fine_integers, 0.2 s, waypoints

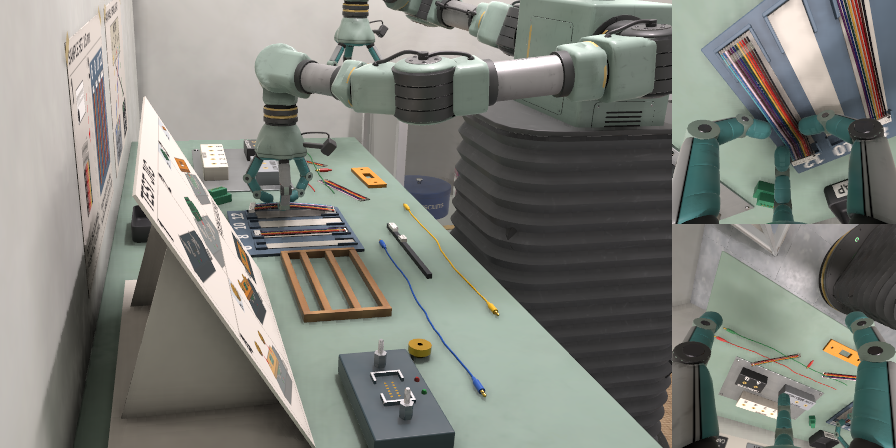R 366 -413 169, 0 0 -100, 0 100 0, 142, tips 0 -82 147, 71 41 147, -71 41 147. L 593 8 22, 0 3 -100, -1 100 3, 32, tips 0 26 133, 19 -13 132, -18 -13 132. Base. Camera 766 1240 446, -21 -92 -35, -98 21 3
36632,-41278,16892,0,-31399,-2,14210,0,-8183,14668,7069,4080,14674,-7071,4081,14674,59294,789,2215,-141,31405,463,3197,0,2641,13343,1878,-1315,13169,-1848,-1306,13165,0,0,0

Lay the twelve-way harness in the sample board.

36630,-41242,16900,-7,-31418,12,14210,0,-8180,14669,7068,4079,14675,-7068,4079,14675,59389,1127,1337,-902,31409,791,1707,0,2027,13046,1673,-908,12999,-1719,-942,13001,1,-1,-2
